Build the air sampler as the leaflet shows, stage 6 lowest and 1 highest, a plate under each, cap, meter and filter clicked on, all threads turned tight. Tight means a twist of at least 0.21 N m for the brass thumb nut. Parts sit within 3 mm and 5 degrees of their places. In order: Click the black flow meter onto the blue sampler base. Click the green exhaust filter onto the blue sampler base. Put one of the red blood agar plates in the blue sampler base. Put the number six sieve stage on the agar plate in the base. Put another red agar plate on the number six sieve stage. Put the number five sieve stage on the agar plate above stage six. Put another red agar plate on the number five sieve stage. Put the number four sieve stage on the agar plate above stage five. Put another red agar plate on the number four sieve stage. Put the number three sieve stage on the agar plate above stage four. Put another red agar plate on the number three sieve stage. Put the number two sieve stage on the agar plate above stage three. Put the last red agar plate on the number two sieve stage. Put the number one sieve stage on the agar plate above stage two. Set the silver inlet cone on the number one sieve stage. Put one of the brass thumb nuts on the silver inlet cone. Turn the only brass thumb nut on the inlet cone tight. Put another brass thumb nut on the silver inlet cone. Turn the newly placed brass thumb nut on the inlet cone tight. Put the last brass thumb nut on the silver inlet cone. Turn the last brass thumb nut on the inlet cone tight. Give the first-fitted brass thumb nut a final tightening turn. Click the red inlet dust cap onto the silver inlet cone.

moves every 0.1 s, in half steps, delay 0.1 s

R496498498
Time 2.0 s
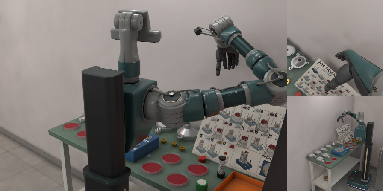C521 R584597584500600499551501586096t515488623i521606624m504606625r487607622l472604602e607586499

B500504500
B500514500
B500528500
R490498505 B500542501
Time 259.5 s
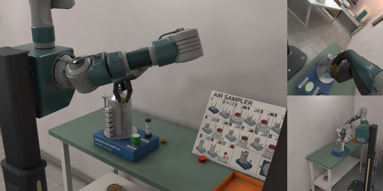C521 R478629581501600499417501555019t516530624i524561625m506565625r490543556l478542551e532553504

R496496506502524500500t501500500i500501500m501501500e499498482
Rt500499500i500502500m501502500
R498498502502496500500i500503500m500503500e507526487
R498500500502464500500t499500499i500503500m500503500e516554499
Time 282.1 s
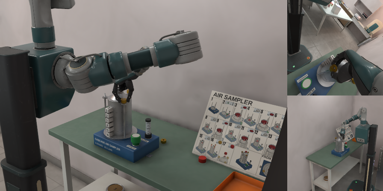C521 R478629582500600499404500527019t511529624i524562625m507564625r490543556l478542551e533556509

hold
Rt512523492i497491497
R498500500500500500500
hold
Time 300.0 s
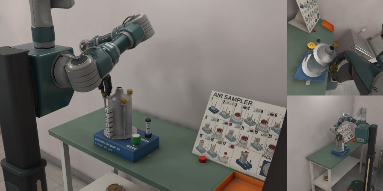C521 R456628602501600500546500411020t515530624i524564625m506565625r490543556l478542551e496551574

R500500498500604502500t502514496i498492497m500492497
R500500498500604502500t502512497i498493498
R498500500502604500500m499493497
R498498500502604500500
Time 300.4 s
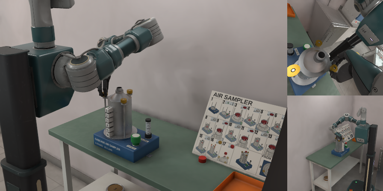C521 R456628601500600500472500404020t515529624i524564625m507565625r490543556l478542551e504554569

R498498500500604500500t502514496i499492498m499492497
R498500498500604502500t502516495i499491497m500491497
R498500498500604500500t502518494i499489497m500490496
R498498498502604500500t502519494
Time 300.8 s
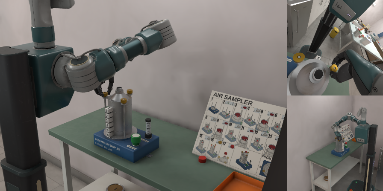C521 R456629601500600500414500450020t515530624i524564625m506565625r490543556l478542551e516554556

R498498498502604500500
R498500498502604500500e513446431
R498500498500604500500
R496498498500596500500t503514496i498492497m500492497
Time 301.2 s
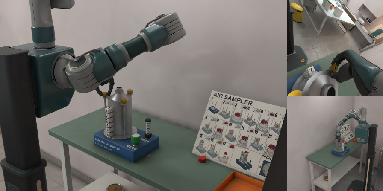C521 R456629601500600499403500523020t514530624i524564625m506565625r490543556l478541551e522546541

R498498498502562500500t501505499i499497499m500497499
Rt500499500i500501500m500501500
Rt500499500i500501500m500501500
R498500500500492500500t500499500i500502500m500502500
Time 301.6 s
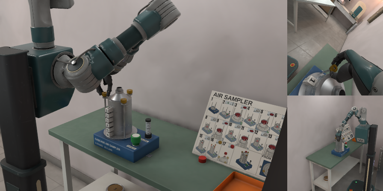C521 R456628601500600500418500557023t514528624i524565625m506567625r490543556l478541551e516532536

R498500500500456498500t500498500i500502500m500502500
R498500500500418498500t500494500i500506500m500505500r500499501l500499501
R500500502500398500500t501491500i500507500m500506500r500499502l501498503
R498500502500394500500t501494500m500504500r500498506l501498505
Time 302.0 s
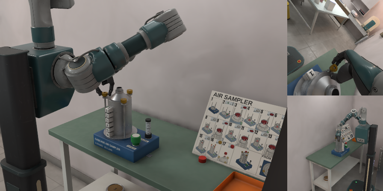C521 R456628601500600500402500521030t514525624i524569625m506571625r490543556l478541551e522543538

R494500500500392498500r500499504e475544576
R494500498500392498500i499501500r500499507
R496500500498394498500r500499505l500500502
R498500500498394498500
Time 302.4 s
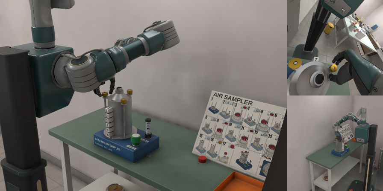C521 R456628601500600501411500455038t515520624i524573625m506573625r490541562l479539556e519554552

R498500500500394498500l500500502e443506568
R496500498500392498500r500500501
R496500498500392498500l500500502
R496500498500394498500
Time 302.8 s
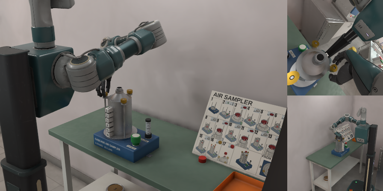C521 R456628602499600500477500403038t515520624i523573625m506573625r490540566l478539558e507556566

R496500500500394498500e452488533
R496500498500394498500
R496500498502394498500
R496498498502394498500e470464506
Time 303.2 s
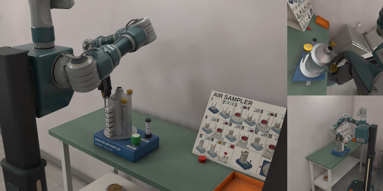C521 R456628602499600500543500410038t515520624i523573625m506573625r490540566l478539559e498554573

R496498498500394498500e472448498
R496500498500394498500
R496500498500394498500
R498500498500394500500e520476475
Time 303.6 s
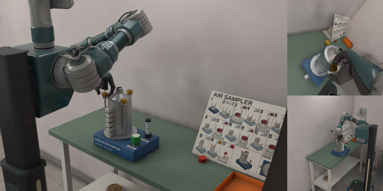C521 R455628602500600500594500466038t515520624i523573625m506573625r490540566l478539559e494546573

R498498496500394500500e538486465
R498498496500396500500
R498500496500396500500
R498500498502394498500
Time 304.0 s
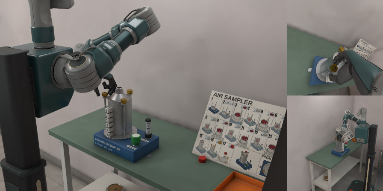C521 R455628601499600500587501549038t515520624i523573625m506573625r490540566l478539559e501543566

R498498498502394498500
R500498498500394500500
R500500498500394500500e571508397
R500500498502400500500t500503500i500498500m500497500
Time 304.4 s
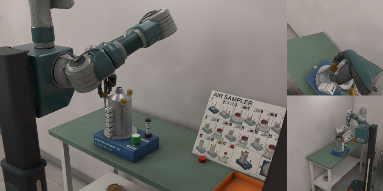C521 R455628601500600499528501596038t515520624i523573625m506573625r490540566l478539559e515543550

R498498500502438500500t500509500i500492500m500491500
R498498502500478500500t500504500i500499500m500498500
Rt501516496i499492498m500493497r500500498l501500499
R498500502500500502500t503527490i499487496m500488494r500500497l501500497
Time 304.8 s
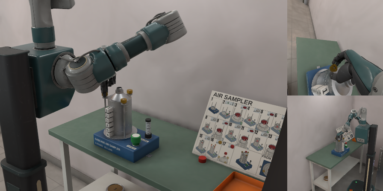C521 R455628601500600500490500600028t515526624i523569625m506569626r490540566l478539559e522544538

Rt504537483i498480494m499481492r500500497
R500498500500500500500r500500497
Rt503533485m499482493r500500497l501501498
Rr500500497l501501498
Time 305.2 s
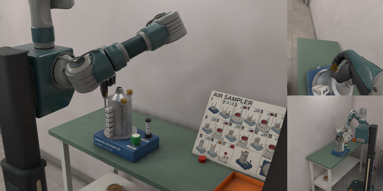C521 R455628601500600500490500599018t516532623i524564624m506566624r490540563l479539556e523544538

R500500502500508500500r500500497l500501498
R500500502500544500500t503532485r500500497l500500498
R498500502500582500500t502531486i498486495m500484493l500500498e463494571
R498502502500602500500t501529487r500501497l500501498
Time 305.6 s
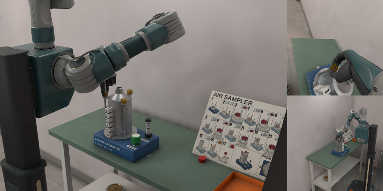C521 R455628601499600500509500600018t517532623i524564624m506566624r490540559l479540554e522545540

R498502502500606500500t501529488i498487496m500485494l500501498
R498500502500606500500t501528488i498488496e428498589
R498500500498606498500t501527489m499486495r499501499l500501499
R498502500498606498500t500527489i498489496
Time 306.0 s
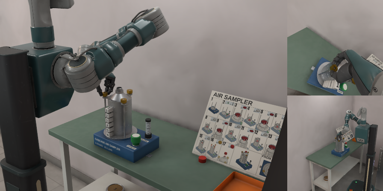C521 R455628601499600501575500566019t517531623i524564624m506566624r490541557l479541551e509544559

R498502500498606500500t500526490m499487495r499502499
R500502500500604500500i498490497e461520541
R500502498498604500500t501525490
R500502498498606500500
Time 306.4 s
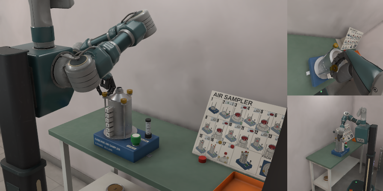C521 R455628602500600501600500506019t515531623i523564624m506566624r490542556l478542551e498547571

R500502498498606502500
R500502496500604502500t502526490i498489497
R498502496500604502500t502527489i498489496m500486494e510518499
R498502496500606502500
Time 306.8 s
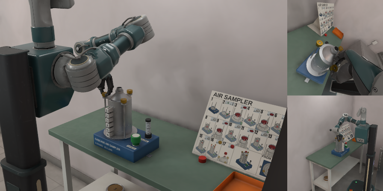C521 R456628602500600500570500429019t516531623i523564625m506566624r490543556l478542551e496552574

R498502496500606502500
R498502498500604502500
R498502498500604502500t501528488i499488496m500486494
R498502498500606502500e547502461
